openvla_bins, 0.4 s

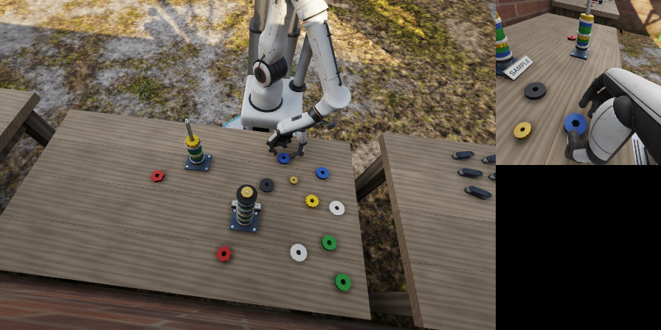R 151 -40 974, -12 81 57, -98 -17 4, 33, tips 22 29 161, 22 104 163, 9 62 105, -14 57 94, -30 55 84. Base. Camera 853, 4 -49 -87

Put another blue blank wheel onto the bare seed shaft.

129 129 129 128 128 128 61 128 128 128 128 128 128 128 128 128 128 128 128 128 128 128 128 128 128
